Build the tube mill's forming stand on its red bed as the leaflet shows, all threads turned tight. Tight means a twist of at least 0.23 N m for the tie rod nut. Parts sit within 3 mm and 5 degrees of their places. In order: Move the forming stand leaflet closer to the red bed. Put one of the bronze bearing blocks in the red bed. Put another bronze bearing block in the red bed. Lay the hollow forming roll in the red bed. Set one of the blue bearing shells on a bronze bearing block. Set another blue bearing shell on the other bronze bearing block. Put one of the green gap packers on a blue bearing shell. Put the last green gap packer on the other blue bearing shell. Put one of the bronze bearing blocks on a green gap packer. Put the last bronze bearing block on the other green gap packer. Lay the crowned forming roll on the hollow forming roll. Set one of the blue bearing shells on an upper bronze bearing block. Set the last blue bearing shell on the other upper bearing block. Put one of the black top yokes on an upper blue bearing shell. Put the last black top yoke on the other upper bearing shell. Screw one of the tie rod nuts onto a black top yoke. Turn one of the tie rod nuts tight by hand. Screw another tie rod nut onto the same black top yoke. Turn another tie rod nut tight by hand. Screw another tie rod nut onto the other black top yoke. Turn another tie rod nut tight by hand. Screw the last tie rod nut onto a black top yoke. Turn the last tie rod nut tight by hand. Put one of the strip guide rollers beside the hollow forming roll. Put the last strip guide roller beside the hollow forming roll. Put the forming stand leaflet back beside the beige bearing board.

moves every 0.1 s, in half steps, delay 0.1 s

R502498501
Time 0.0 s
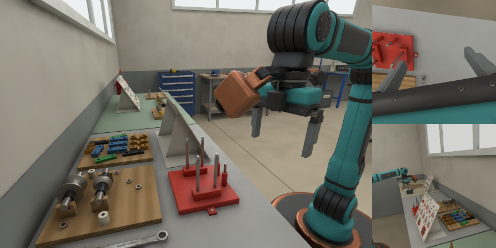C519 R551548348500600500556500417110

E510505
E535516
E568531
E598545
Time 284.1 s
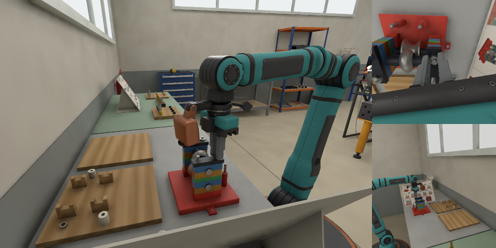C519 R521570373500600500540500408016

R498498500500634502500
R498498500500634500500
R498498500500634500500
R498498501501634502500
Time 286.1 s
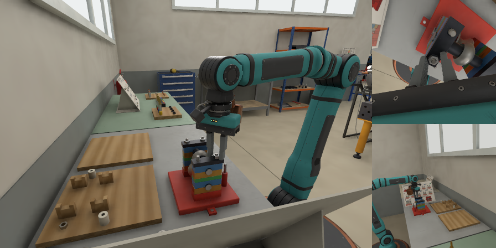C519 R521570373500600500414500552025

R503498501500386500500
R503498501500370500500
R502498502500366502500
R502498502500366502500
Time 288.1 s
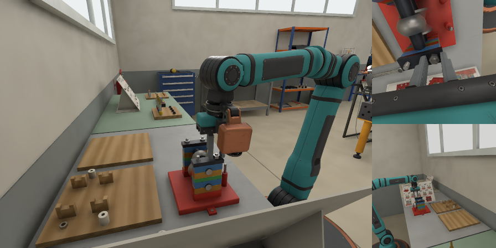C519 R521570373500600500595500531025

R502498501501366498500
R502498501500366500500
R501498501500366500500
R501498502500390500500
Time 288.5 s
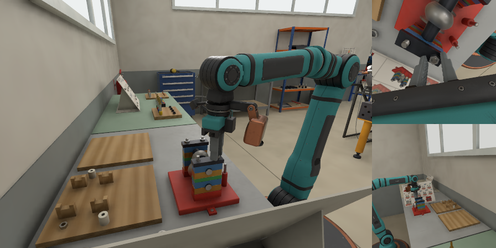C519 R521570373500600500541500591025

R500498500500434500500
hold
hold
hold
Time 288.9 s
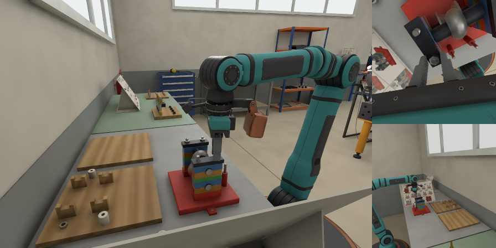C519 R521570373500600500502500600025

hold
R502498502500500500475
hold
hold
hold
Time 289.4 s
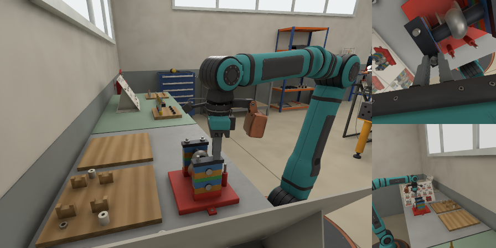C519 R521570373500600500502500600016

R502498500500526500500
R502498500500570500500
R502498500500608500500
R502498500500628500500
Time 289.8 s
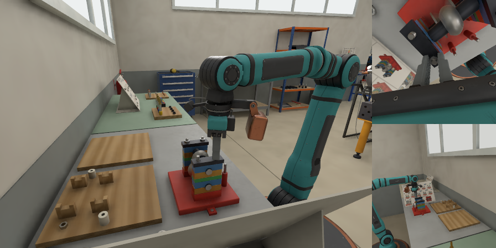C519 R521570373500600500527500596016

R502498499500632500500
R502498499500634500500
R501498499500634500500
R501498498499634502500
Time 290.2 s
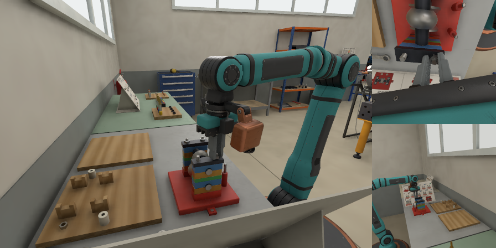C519 R521570373500600501589500546016

R501498498499634502500
R500498498498634502500
R500498498498634502500
R500498498499634502500
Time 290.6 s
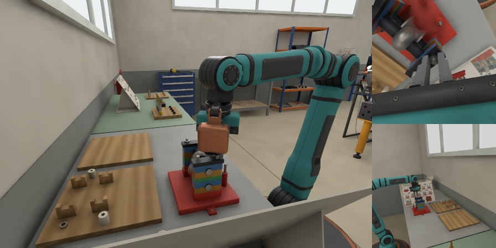C519 R521570373501600500594499465016

R499498498499634503500
R499498498500634503500
R498498499500634503500
R498498499501634503500
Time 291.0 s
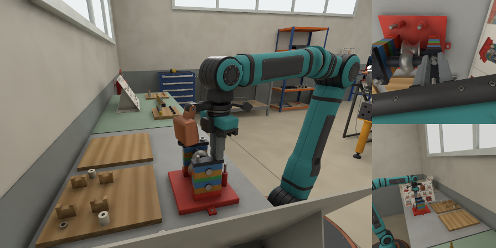C519 R521570373501600500538499407016

R498498499501634502500
R498498500502634502500
R498498500500634502500
R498498501501634502500
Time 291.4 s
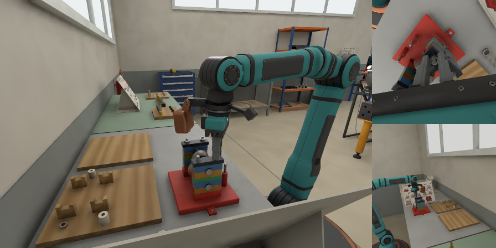C519 R521570373500600500457500410016

R498498501501634502500
R499498501501634501500
R499498502500634500500
R499498502500634500500
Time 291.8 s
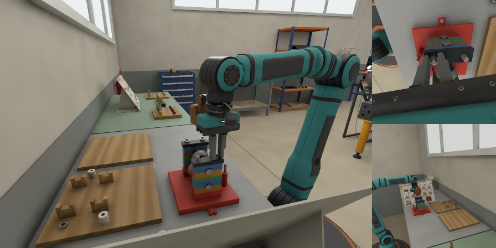C519 R521570373500600500404500471016

R500498502500634500500
R500498502500616500500
R500498502500574500500
R501498502500534500500
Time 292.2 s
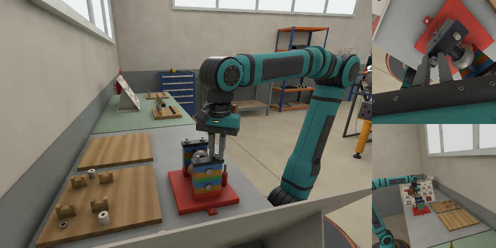C519 R521570373500600500411500545016

hold
hold
hold
R501498502500498500510
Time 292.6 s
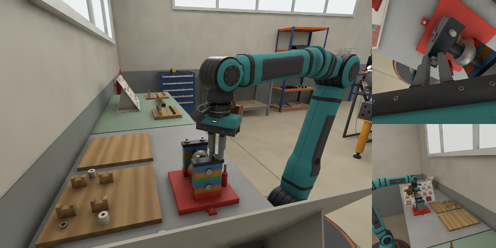C519 R521570373500600500415500553016

R501498502500498500509
hold
hold
R503498501500482500500
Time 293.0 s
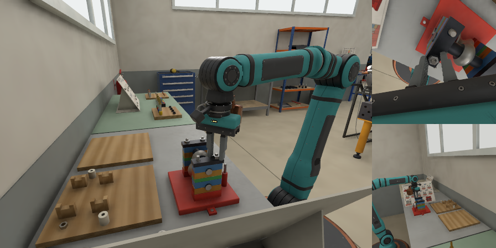C519 R521570373500600500415500552025

R504498502500440500500
R502498503500400500500
R501498502500374500500
R502498501500368500500
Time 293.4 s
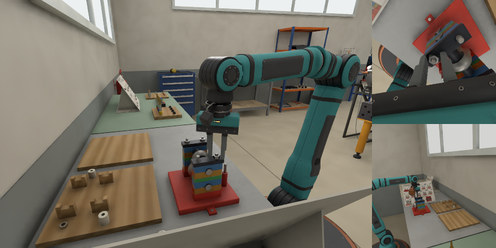C519 R521570373500600500401500515025

R502498500500366502500
R502498500500366502500
R502498501499366502500
R502498501500366500500
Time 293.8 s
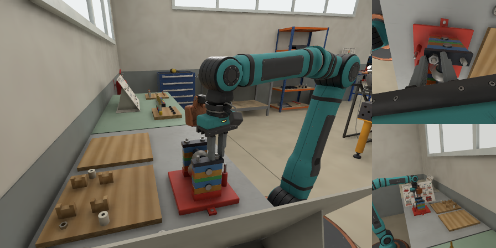C519 R521570373500600500422500437025

R501498501500366500500
R503498501500366500500
R503498501500366500500
R502498502500366500500
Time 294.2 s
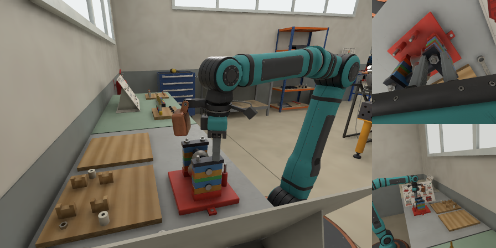C519 R521570373501600500494500400025

R502498502500366502500
R502498500498366501500
R502496501498366499500
R502496501500366500500
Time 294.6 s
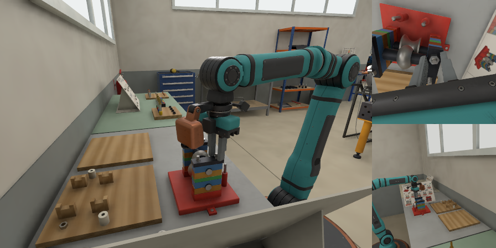C519 R521570373500600500570500428025

R501498502500366500500
R503498501500366500500
R502498499500366500500
R502498500500366500500
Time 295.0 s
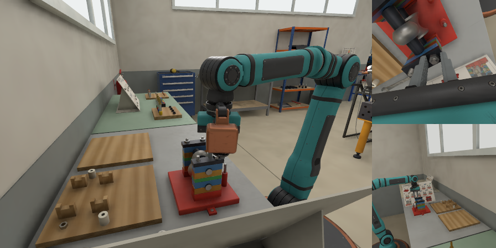C519 R521570373500600500600500503025

R502498500500366500500
R502498501501366498500
R502498501501366498500
R501498501500366500500
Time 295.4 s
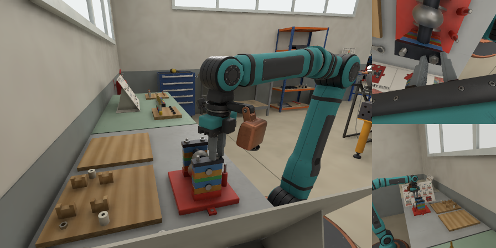C519 R521570373500600500565500576025

R501498502500376500500
R501498502500416500500
hold
R502498500
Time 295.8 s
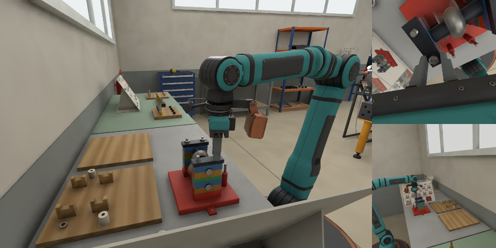C519 R521570373500600500505500600025

hold
hold
R502498500500500500475
hold
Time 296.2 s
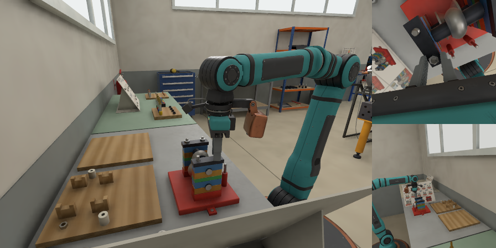C519 R521570373500600500503500600023

hold
hold
R502498502500510500500
R502498502500550500500
R502498502500594500500
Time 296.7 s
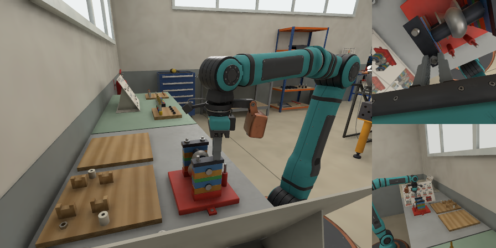C519 R521570373500600500507500600016

R502498502500624500500
R501498502500632500500
R501498502500634500500
R501498502500634500500
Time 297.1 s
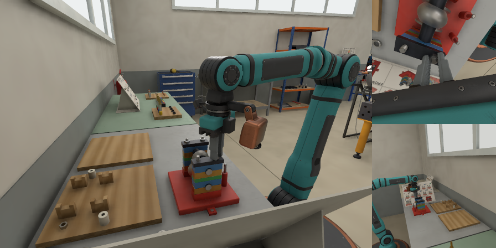C519 R521570373500600500572500570016

R502498501500634500500
R502498501500634500500
R502498500500634500500
R500498502500634500500
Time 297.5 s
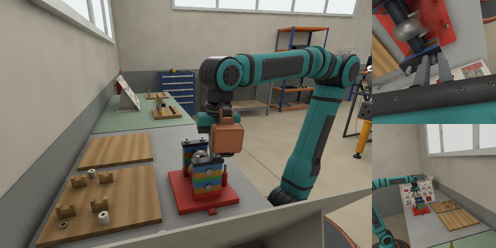C519 R521570373500600500600500494016

R500498502500634502500
R501498502501634502500
R501498502501634502500
R501498501501634501500
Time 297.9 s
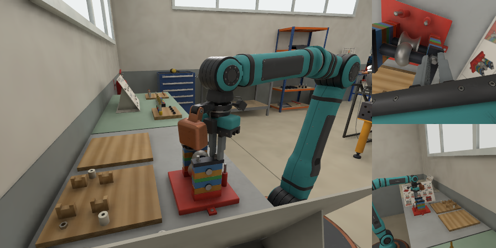C519 R521570373500600500563499422016

R502498501502634501500
R499498502500634500500
R500498502500634500500
R500498502500634500500
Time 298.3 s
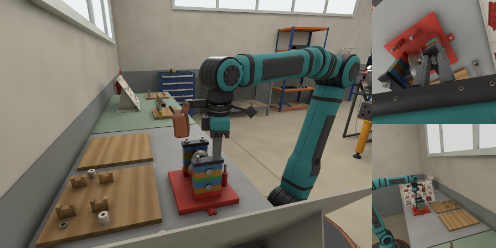C519 R521570373500600499485500401016

R501498502502630499500
R501498502502616499500
R501498502501600502500
R500498503501586501500
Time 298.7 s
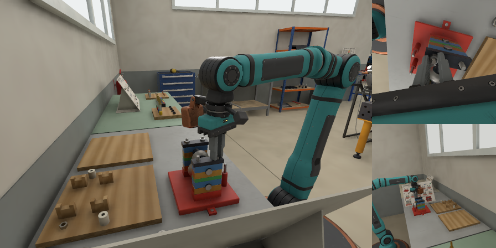C519 R521570373500600500420500439016

R501498503500574500500
R501498503500562500500
R501498503500550500500
R501498502500538500500
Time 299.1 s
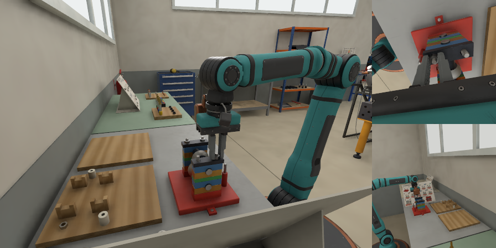C519 R521570373500600500402500478016

R502498502500528500500
R502498502500518500500
hold
hold
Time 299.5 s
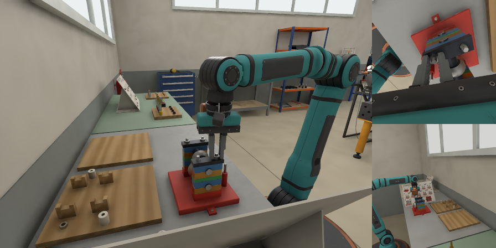C519 R521570373500600500400500493017

hold
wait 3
R500498500500512500500
R500498500500520500500
R500498500500526500500
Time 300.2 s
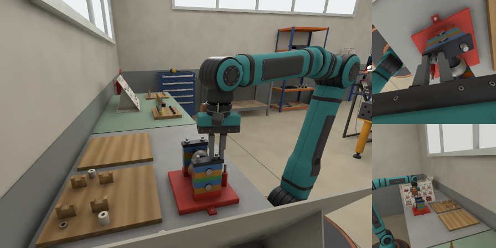C519 R521570373500600500400500496017

R500498500500524500500
R500498500500522500500
R500498500500518500500
R500498500500514502500
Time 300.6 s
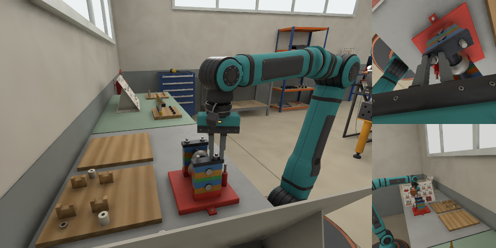C519 R521570373501600500400501509018

R500498500500512502500
hold
hold
hold
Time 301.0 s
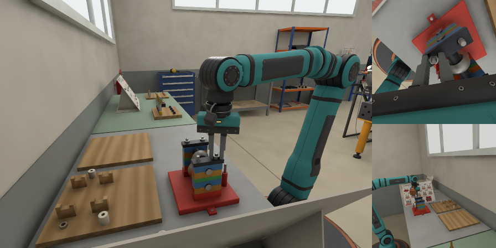C519 R521570373500600500401500515018

R502498502500500500500
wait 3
R502498502500500500510
R502498502500500500509
hold
R502498500
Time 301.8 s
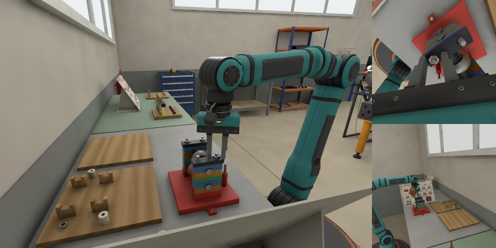C519 R521570373500600500401500515027

R502496500
R500480500
R498462500500498500500
R483454496500482500500
R466458491500462500500
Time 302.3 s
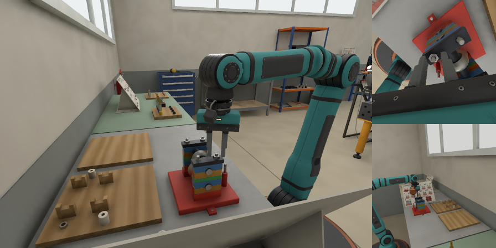C519 R521567373500600500401500514027

R454472487500450500500
R453484486500446500500
R458494489500448500500
R461498489500452502500
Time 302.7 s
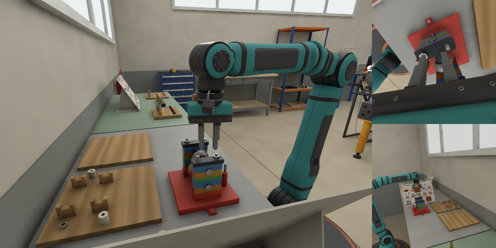C519 R514562371501600500401501488027

R453500488500442502500
R440502483499428502500
R431508480500416500500
R425512479500412500500
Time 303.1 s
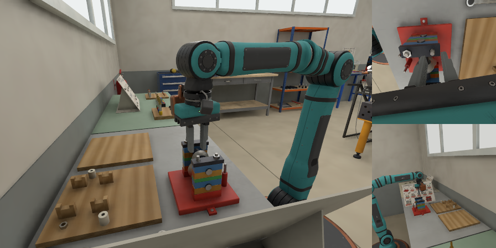C519 R505562369500600500412500453027

R423512480500410500500
R424512481499408501500
R425516480500408500500
R426518481500408500500
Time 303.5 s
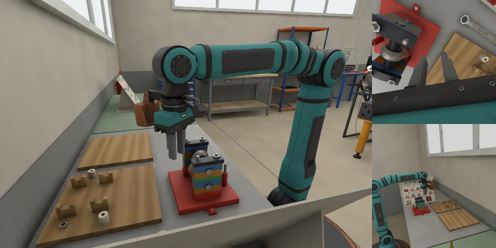C519 R491564365501600500449501414027

R426520478500408500500
R427520479499408502500
R426522479498408502500
R427524481498410502500
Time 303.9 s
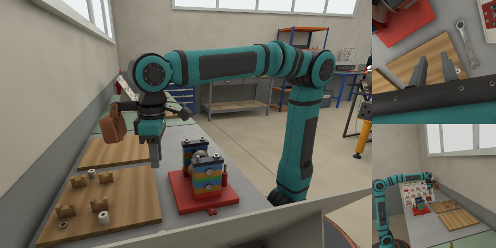C519 R478568361501600501504501400027

R426526482500410500500
R426526481500408500500
R427526481500408500500
R426526480500408500500
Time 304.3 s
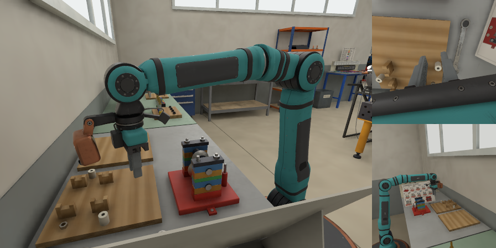C519 R464573357500600501557500418027

R426526480500408500500
R427528479500408500500
R428528480498408501500
R428528482498408501500
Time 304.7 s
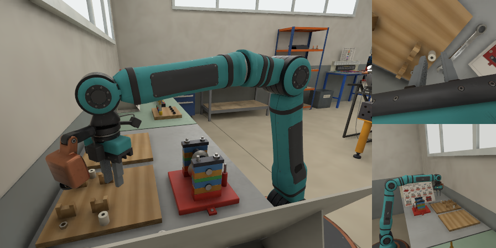C519 R451578353500600501593500462027

R427526481500408500500
R426526481500408500500
R427528481500410500500
R428530480500410500500
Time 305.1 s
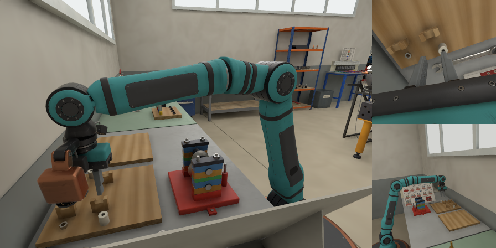C519 R438583350500600500598500519027

R429532480500410500500
R431534481500414500500
R444536486500430500500
R463536490500452500500
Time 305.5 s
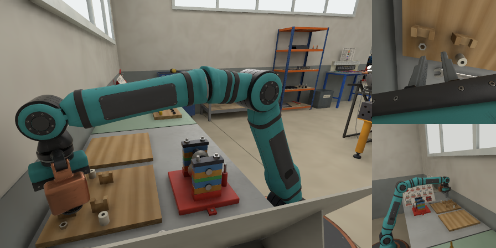C519 R425589346500600500574500568027

R482524495499474501500
R494512499
hold
hold
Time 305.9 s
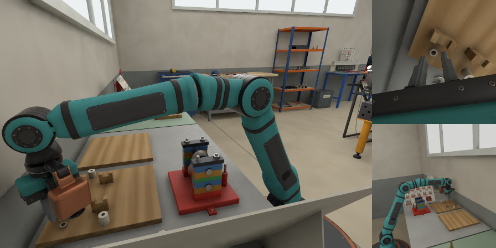C519 R419595345500600500557500582027

hold
R501510502
R501524502
R500534500
